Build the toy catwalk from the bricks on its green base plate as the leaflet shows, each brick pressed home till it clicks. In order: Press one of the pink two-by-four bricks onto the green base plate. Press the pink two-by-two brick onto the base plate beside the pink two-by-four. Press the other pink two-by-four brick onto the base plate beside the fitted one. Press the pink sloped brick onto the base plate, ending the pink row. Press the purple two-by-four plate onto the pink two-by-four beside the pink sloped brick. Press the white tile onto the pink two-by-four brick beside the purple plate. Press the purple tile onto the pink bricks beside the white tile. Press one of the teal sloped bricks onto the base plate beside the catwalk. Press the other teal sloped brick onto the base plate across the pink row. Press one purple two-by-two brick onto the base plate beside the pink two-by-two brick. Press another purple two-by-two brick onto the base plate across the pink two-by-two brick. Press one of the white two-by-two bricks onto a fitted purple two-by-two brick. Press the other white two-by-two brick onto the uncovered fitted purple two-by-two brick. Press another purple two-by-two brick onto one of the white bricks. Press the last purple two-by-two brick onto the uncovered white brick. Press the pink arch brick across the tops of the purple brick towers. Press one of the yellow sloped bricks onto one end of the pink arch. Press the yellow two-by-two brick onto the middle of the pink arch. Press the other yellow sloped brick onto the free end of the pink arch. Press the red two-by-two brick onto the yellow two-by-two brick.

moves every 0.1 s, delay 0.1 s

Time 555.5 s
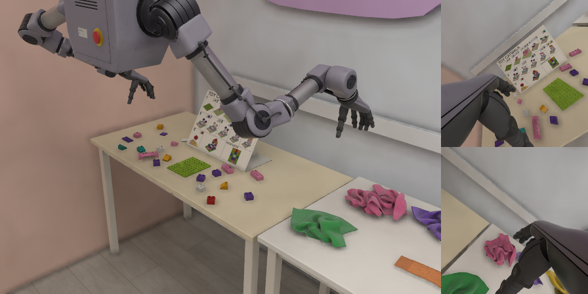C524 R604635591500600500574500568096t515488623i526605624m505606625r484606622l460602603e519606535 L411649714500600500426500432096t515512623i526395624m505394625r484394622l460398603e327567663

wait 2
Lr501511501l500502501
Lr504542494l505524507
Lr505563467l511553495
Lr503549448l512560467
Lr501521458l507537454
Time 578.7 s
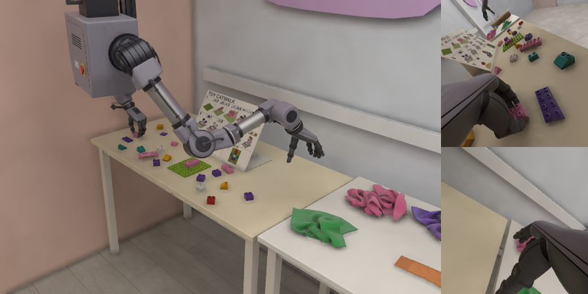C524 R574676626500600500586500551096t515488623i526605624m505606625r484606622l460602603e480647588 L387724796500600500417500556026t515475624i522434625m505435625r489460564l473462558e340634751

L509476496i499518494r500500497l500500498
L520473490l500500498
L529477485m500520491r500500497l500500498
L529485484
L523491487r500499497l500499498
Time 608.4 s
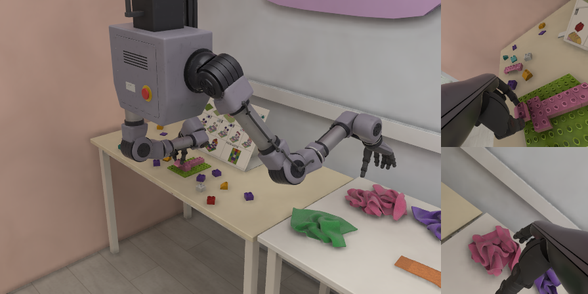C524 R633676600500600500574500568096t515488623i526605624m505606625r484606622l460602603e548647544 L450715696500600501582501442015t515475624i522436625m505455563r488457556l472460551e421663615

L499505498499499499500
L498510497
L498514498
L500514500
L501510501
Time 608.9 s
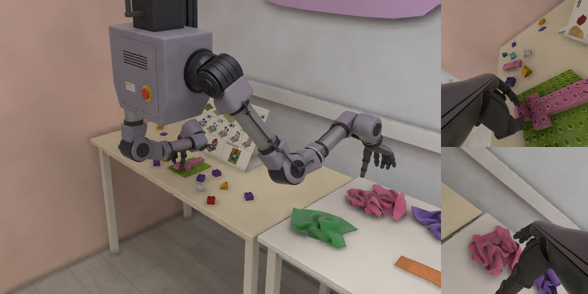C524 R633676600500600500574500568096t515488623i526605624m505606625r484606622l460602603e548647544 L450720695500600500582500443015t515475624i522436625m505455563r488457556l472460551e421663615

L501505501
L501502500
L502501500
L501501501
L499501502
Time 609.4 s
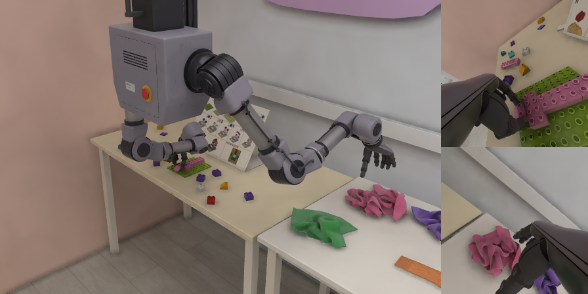C524 R633676600500600500574500568096t515488623i526605624m505606625r484606622l460602603e548647544 L451722695500600500582500443014t515475624i522436625m505455563r488457556l472460551e421663616

L498501501
L499502499
L499504498
L499506497
L499507496
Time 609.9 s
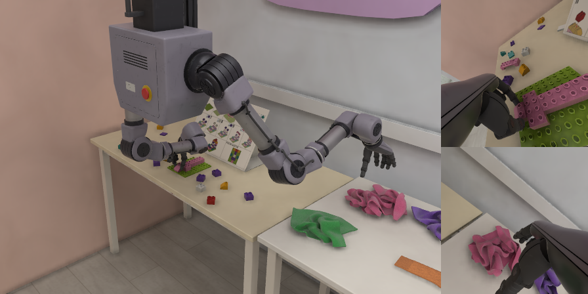C524 R633676600500600500574500568096t515488623i526605624m505606625r484606622l460602603e548647544 L450722695501600501582500443014t515475624i522436625m505455563r488457556l472460551e421663616

L498509496
hold
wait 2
L499504497t503481495i498518494
L499503498t500499500i500501500
L500502499t500501500i500499500
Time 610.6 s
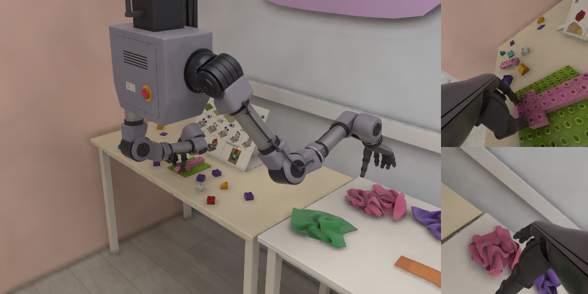C524 R633676600500600500574500568096t515488623i526605624m505606625r484606622l460602603e548647544 L450723695501600501582500443015t515475624i522435625m505455563r488457556l472460551e421663616

L500501499
L500500499t500500499
L500497500t500501500i500500499
L500485500t500504500i500496500m500500501
L500473500t500507500i501491500m500501505r500502504l500501504
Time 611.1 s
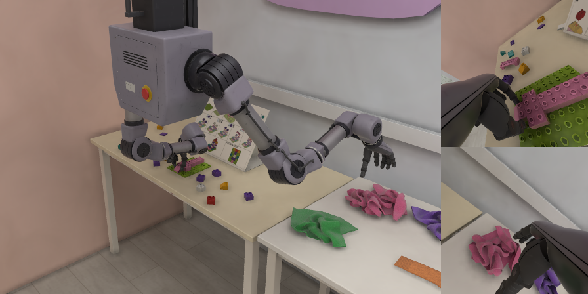C524 R633676600500600500574500568096t515488623i526605624m505606625r484606622l460602603e548648544 L450722695500600500582500443019t515478624i522433625m505455563r488457556l472460551e421663616

L500469500t500508500i501488500m500502507r500501505
L500474500t500505500i501493500m500501507r500501505l500501505
L500485500m500500506r500501505l500501504
Lr500501504l500501504
Lr500501504
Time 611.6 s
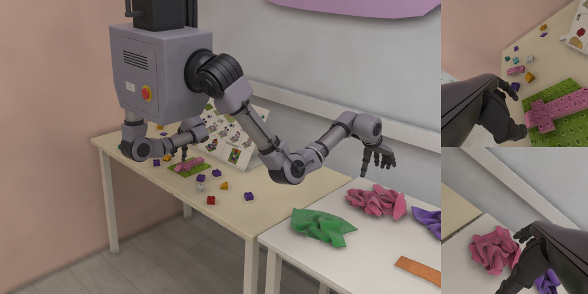C524 R633676600500600500574500568096t515488623i526605624m505606625r484606622l460602603e548647544 L450710695501600500582500443031t515486624i523422625m505457572r489459563l473462557e421663615

L500500500t500499500m500500501
Lm500500501
Lt500502501i500496501
Lt500511502i501487502
Lt500520501i502480501
Lt500522498i502482499
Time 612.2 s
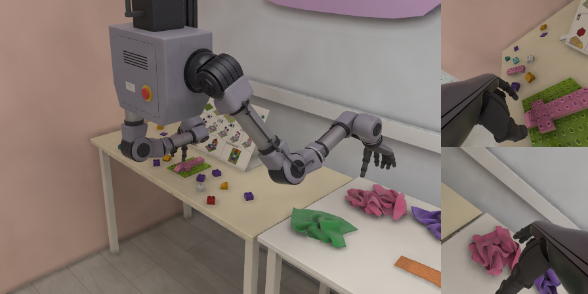C524 R633676600500600500574500568096t515488623i526605624m505606625r484606622l460602603e548647544 L450710695500600500582500443038t515489625i524416627m505456574r489460566l473462559e421663615

Lt500515497i501487497
hold
hold
hold
hold
B500504500
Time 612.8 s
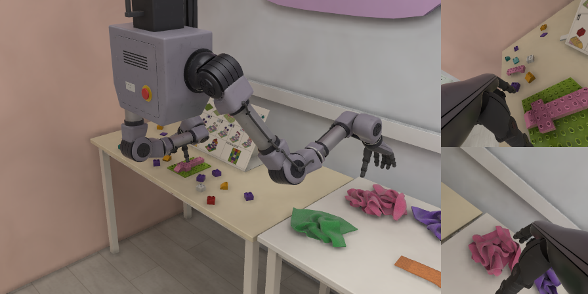C524 R633676600500600500574500568096t515488623i526605624m505606625r484606622l460602603e548647544 L450710695500600500582500443070t515512623i526398626m505456574r489460566l473462559e421663615

B500516500
B500531500
B500546500
B500555500
B500558500
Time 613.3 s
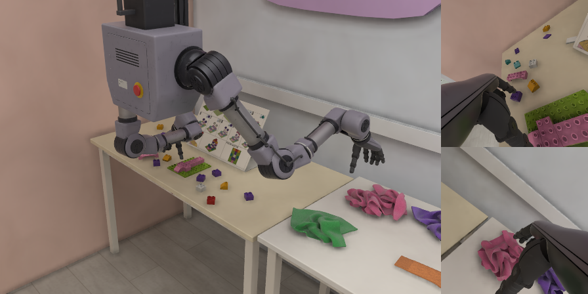C524 R623676610500600500573500568096t515488623i526605624m505606625r484606622l460602603e540647552 L441710705500600500582500443070t515512623i526398626m505456574r489460566l473462559e414663623

B500555500
B500545500
B500531499
B500515499
hold
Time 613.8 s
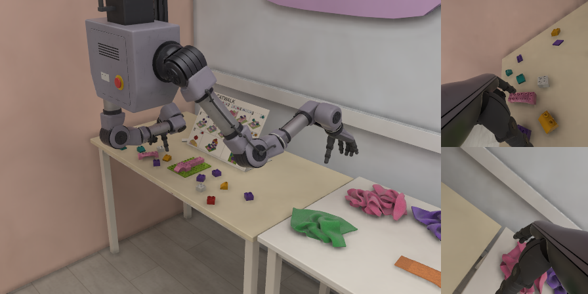C524 R607676628500600500574500568096t515488623i526605624m505606625r484606622l460602603e523648571 L424710723500600500582500443070t515512623i526398626m505456574r489460566l473462559e396663642

hold
hold
hold
hold
hold
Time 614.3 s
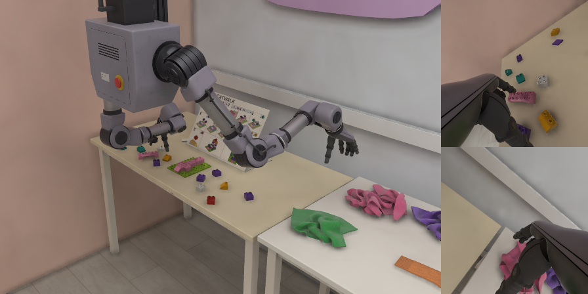C524 R607676627500600500574500568096t515488623i526605624m505606625r484606622l460602603e522647571 L425710723500600500582500443070t515512623i526398626m505456574r489460566l473462559e396663643

hold
L492501510500507500500t500495501i500501500
L484503521500514500500t501491501i500504500
L478503527500518500500t500489501i499506500
L478503527500520500500t500489500i499506499
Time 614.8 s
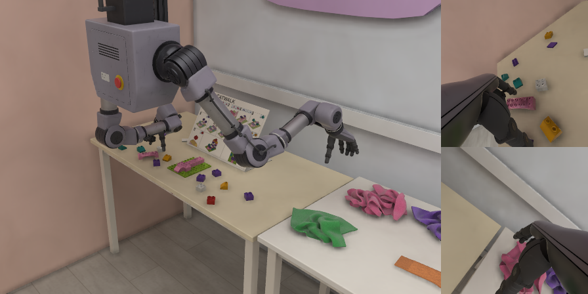C524 R607676627500600500574500568096t515488623i526605624m505606625r484606622l460602603e522647571 L421711728500600500574500433060t515505624i525404627m505456574r489460566l473462559e391663645

L480503526500521500500t500490495
L479504526500521500500t500489490i499505497
L479504526501520500500t500490486i499507493
L479503526501519500500t500490489i499509489
L480503526500520500500t500497494i499509487
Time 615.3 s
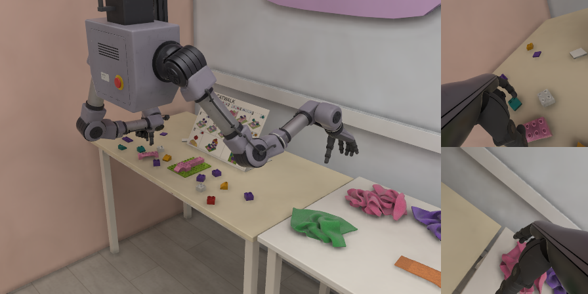C524 R607676627500600500574500568096t515488623i526605624m505606625r484606622l460602603e522647571 L410713742500600500545500411036t515487613i524415621m505456574r489460566l473462559e370660656

L479504527500521499500t500497498i499509491
L479504527500520499500t500494498i499506497m500500499r500500499
L479504526500520500500t500498500i500499499m500500501r500501500
L480504526501520500500i500500499m500500501
L480505526501520499500t500502500r500500501
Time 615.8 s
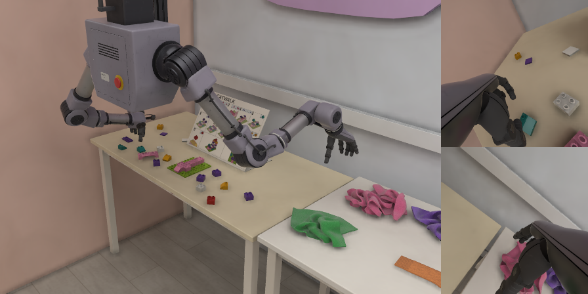C524 R607676627500600500574500568096t515488623i526605624m505606625r484606622l460602603e522647571 L400715756500600499509499400025t515480608i524424610m505457574r489460566l473462559e351649670

L479505526500520499500
L479505526500520500500i500501500
L479505526500520500500m500500499
L480506526500520500500
L480506526500520500500
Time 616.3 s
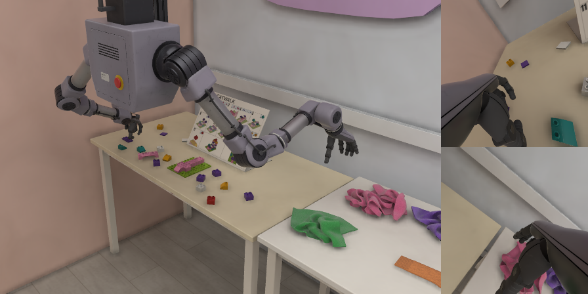C524 R607676627500600500574500568096t515488623i526605624m505606625r484606622l460602603e522647571 L389718769500600499473499404026t515482608i523425610m505456574r489460566l473462559e341638682

L479506526501520500500
L479506526501519500500
L481507524500518500500
L484509522500515500500
L487511518500510500500
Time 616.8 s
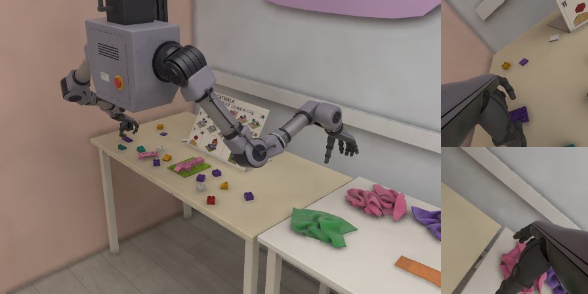C524 R607676627500600500574500568096t515488623i526605624m505606625r484606622l460602603e522647571 L379722783500600500442500418026t515482608i523426610m505456574r489460566l473462559e344633695

L492509510500506500500
L498504503
hold
hold
hold
hold
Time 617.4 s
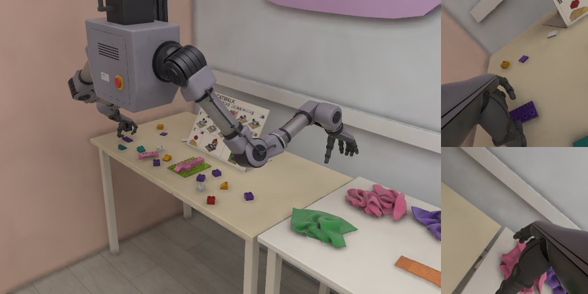C524 R607676627500600500574500568096t515488623i526605624m505606625r484606622l460602603e522647571 L376725787500600500436500423026t515482608i523426610m505456574r489460566l473462559e351633701

hold
L500500499
hold
hold
hold
L500507499
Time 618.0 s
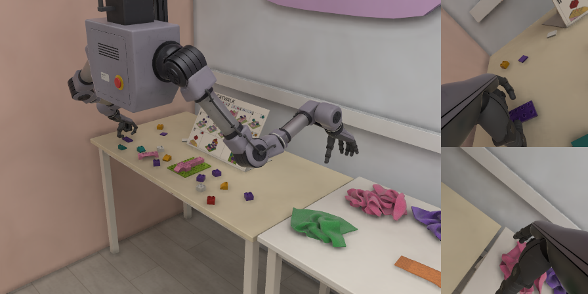C524 R607676627500600500574500568096t515488623i526605624m505606625r484606622l460602603e522647571 L376725786500600500436500423026t515482608i523426610m505456574r489460566l473462559e350633701

L499513499
L499515499
L500511500
L500507500
L500505500
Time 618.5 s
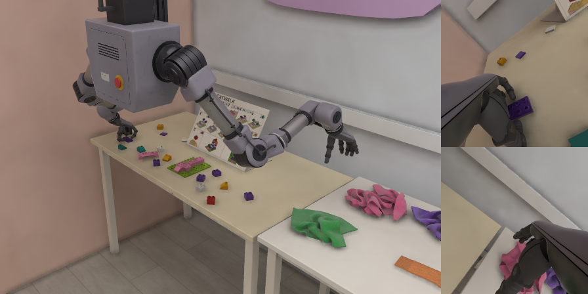C524 R607676627500600500574500568096t515488623i526605624m505606625r484606622l460602603e522647571 L375730786500600500436500423026t515482608i523426610m505456574r489460566l473462559e355636702

hold
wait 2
Lt500495501i500503501
Lt500494501i500504501
Li500504500
Lt500497500i500505500
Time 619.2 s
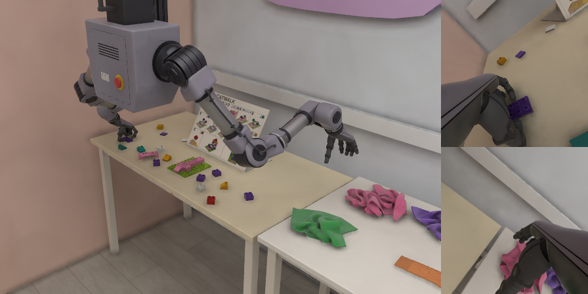C524 R607676627500600500574500568096t515488623i526605624m505606625r484606622l460602603e522647571 L376731787500600500436500423022t516479608i523428609m505456574r489460566l473462559e357636702

Li500505500
Lt500498500
Lt500502500i500500501
Lt500499499i500501499m500500499r500500498
Lt500497499i500503499m500500497r500500497l500500497
L500502498r500500497
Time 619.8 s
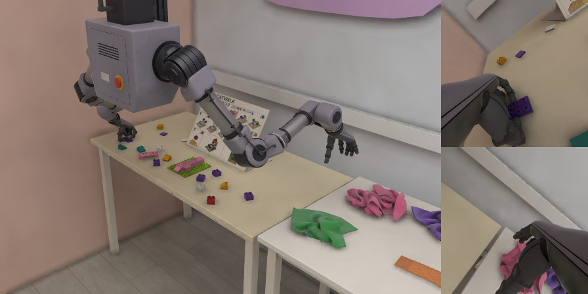C524 R607676627500600500574500568096t515488623i526605624m505606625r484606622l460602603e522647571 L375731787500600500436500423017t516477608i523433609m505456573r489460565l473462559e357637702

L500500499t501496500i500505499m500500497r500500497
L500496499m500500497r500500497l500500498
L500492499t501496500m500500497r500500497l500500498
L500490499t500495499i499505499m500500497r500500497l500500498
L500489500
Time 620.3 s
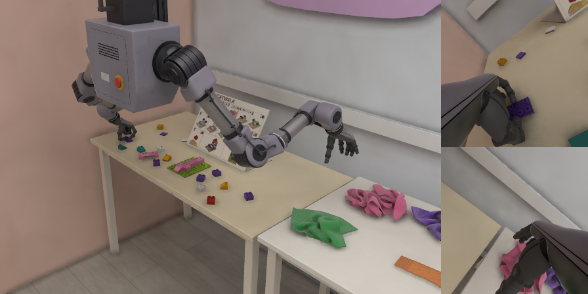C524 R607676627500600500574500568096t515488623i526605624m505606625r484606622l460602603e522647571 L376729786500600500437500423015t516476609i523435609m505456568r489460560l473462555e355636701

L500489501t500494498m500500497r500499497l500499498
L500491500
Li500506498m500500497r500499498l500499498
hold
Lm500499498r500499499l500499499
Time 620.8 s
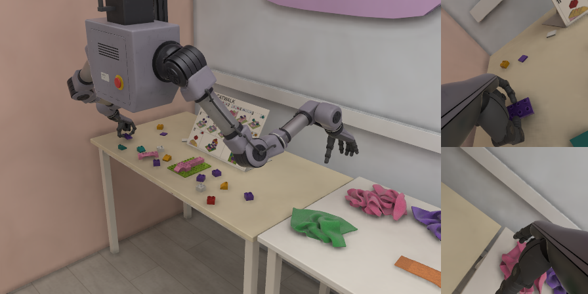C524 R607676627500600500574500568096t515488623i526605624m505606625r484606622l460602603e522647571 L375725786500600500436500423015t515475609i523435610m505456564r488459557l473461552e350633700

hold
L500495500
L500485500
L500479501
L499479501
L500486500
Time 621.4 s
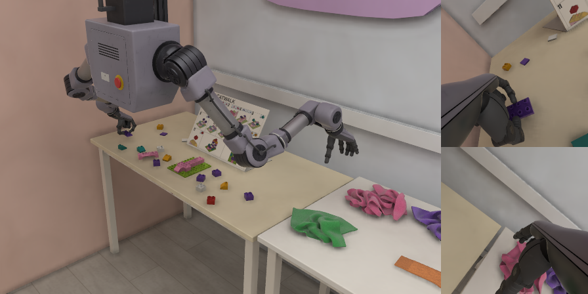C524 R607676627500600500574500568096t515488623i526605624m505606625r484606622l460602603e522647571 L375720786500600500437500423015t515475609i523435610m505455563r488458556l472460551e346629700

L501493499
hold
hold
hold
B502498495
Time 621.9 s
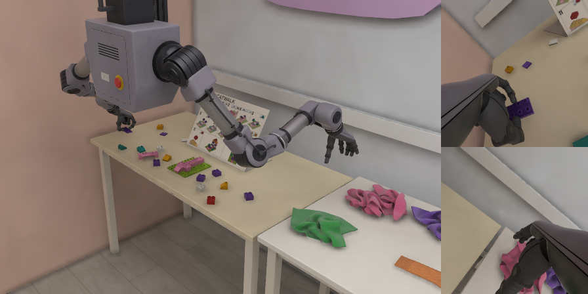C524 R607676627500600500574500568096t515488623i526605624m505606625r484606622l460602603e522647571 L376716786500600500437500423015t515475609i523435610m505455563r488458556l472460551e343626700

B509492481
B517484462
B524479448
B526476442
B524479448
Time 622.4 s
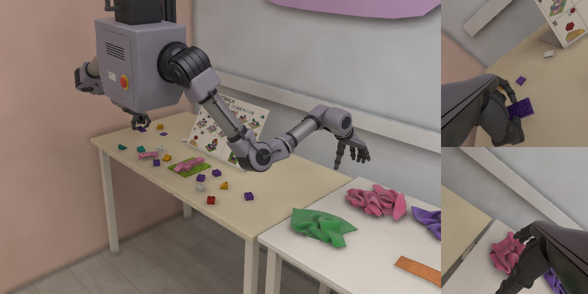C524 R616676610500600500580500560096t515488623i526605624m505606625r484606622l460602603e527648562 L401716790500600500429500429015t515475609i523435610m505455563r488458556l472460551e360626708

B517485462
B508493481
hold
hold
hold
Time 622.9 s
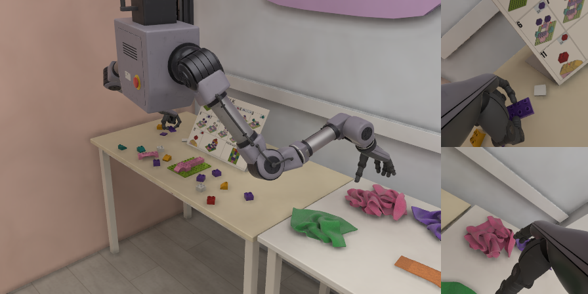C524 R626676588500600500586500551096t515488623i526605624m505606625r484606622l460602603e531647551 L433716792500600500422500438015t515475609i523435610m505455563r488458556l472460551e383626715

hold
hold
hold
L503500486500499500500
L508500471500498500500
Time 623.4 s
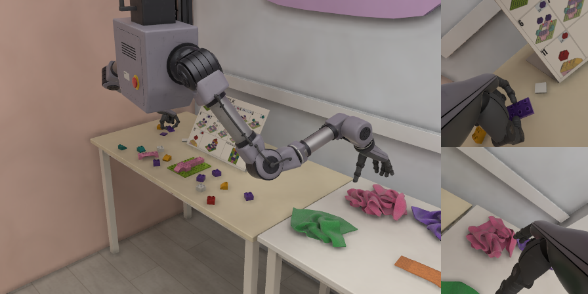C524 R626676588500600500586500551096t515488623i526605624m505606625r484606622l460602603e531647551 L432716792500600500422500437015t515475609i523435610m505455563r488458556l472460551e382626715

L512500455499496500500
L515500449499495499500
L517499445500496499500
L517499443500496499500
L516500445499495499500
